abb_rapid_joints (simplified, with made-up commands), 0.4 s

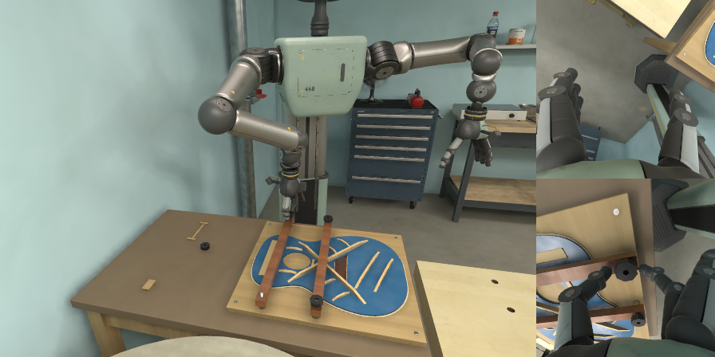R joints 75 30 -125 133 -66 -38 40, 241 -153 78, 0 -1 -100, -85 52 -1, 39, tips 0 -30 145, 23 101 130, 0 27 147, -23 100 131. L joints 133 81 -137 126 -84 3 -137, 371 415 276, -1 1 -100, 0 -100 -1, 126, tips 0 76 145, 23 -74 147, 0 -74 147, -23 -74 147. Torso joints 929. Base. Camera 1226 -391 670, -90 15 -41, 17 98 -3
T_ROB_R: MoveAbsJ [74.7,30.3,-124.7,132.8,-66.3,-38.2,40.0], v10, fine, tool0;
T_ROB_R: g_MoveTo 38.9;
T_ROB_R: Set_thumb [0.0,-29.6,145.0];
T_ROB_R: Set_index [23.0,101.4,130.3];
T_ROB_R: Set_middle [0.0,27.0,146.9];
T_ROB_R: Set_ring [-23.0,100.1,131.5];
T_ROB_L: MoveAbsJ [133.5,80.7,-137.1,126.4,-83.5,2.7,-136.9], v10, fine, tool0;
T_ROB_L: g_MoveTo 126.1;
T_ROB_L: Set_thumb [0.0,75.7,144.9];
T_ROB_L: Set_index [23.0,-74.1,146.5];
T_ROB_L: Set_middle [0.0,-74.1,146.5];
T_ROB_L: Set_ring [-23.0,-74.1,146.5];
Set_torso [929.1];
Set_base [0.0,0.0,0.0];

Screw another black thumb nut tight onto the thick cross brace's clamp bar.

T_ROB_R: MoveAbsJ [75.6,29.9,-126.3,132.9,-64.5,-38.7,-9.4], v20, fine, tool0;
T_ROB_R: g_MoveTo 39.5;
T_ROB_R: Set_thumb [0.0,-29.8,144.9];
T_ROB_R: Set_index [23.0,103.6,128.5];
T_ROB_R: Set_middle [0.0,26.5,146.8];
T_ROB_R: Set_ring [-23.0,103.4,128.7];
T_ROB_L: MoveAbsJ [133.5,80.7,-137.1,126.5,-83.5,2.7,-136.8], v10, fine, tool0;
Set_base [0.1,0.1,0.0];
